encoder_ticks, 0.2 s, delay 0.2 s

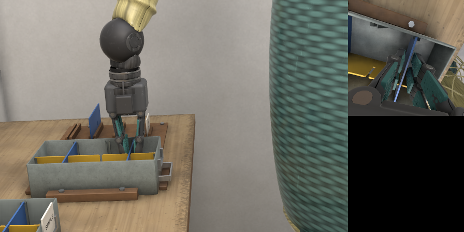R joints 134 0 40 122 -58 -33 133, 531 76 59, 0 0 -100, -76 -65 0, 15. Torso joints 661. Camera -323 822 481, 67 -68 -30, -73 -68 -6
3571,2044,2500,3435,1392,1674,3557,15,661

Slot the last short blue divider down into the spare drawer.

3583,2056,2509,3437,1407,1659,3545,15,661
